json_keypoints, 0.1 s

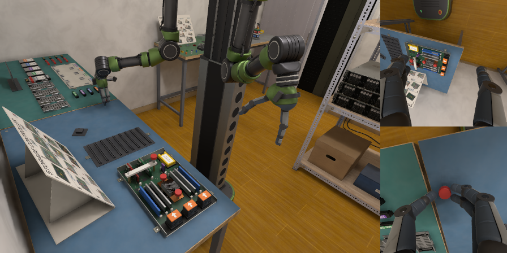R 337 -474 40, 0 0 -100, 17 99 0, 26, tips 0 -22 145, 12 22 146, -12 21 147. L 258 433 304, 18 -26 -95, 4 97 -25, 126, tips 0 75 146, 12 -74 147, -12 -74 146. Base. Camera 872 681 702, -62 -55 -57, -70 71 7
{"right": {"points": [337.1, -473.4, 160.0, 332.8, -496.8, 40.1, 340.8, -451.1, 39.8], "thumb": [0.0, -21.9, 145.4], "index": [11.5, 22.2, 146.2], "middle": [-11.5, 20.9, 146.8]}, "left": {"points": [235.6, 464.0, 418.3, 261.0, 503.7, 285.9, 254.5, 362.5, 322.9], "thumb": [0.0, 75.4, 145.8], "index": [11.5, -74.1, 146.5], "middle": [-11.5, -73.8, 146.4]}, "base": [0.0, 0.0, 0.000]}

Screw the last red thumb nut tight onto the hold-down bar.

{"right": {"points": [337.0, -473.5, 158.2, 333.6, -492.7, 38.3, 340.1, -455.4, 38.2], "thumb": [0.0, -16.9, 145.4], "index": [11.5, 18.2, 146.2], "middle": [-11.5, 15.9, 146.8]}, "left": {"points": [235.4, 464.1, 418.3, 260.9, 503.7, 285.9, 254.4, 362.6, 323.0], "index": [11.5, -74.1, 146.3], "middle": [-11.5, -73.7, 146.4]}}
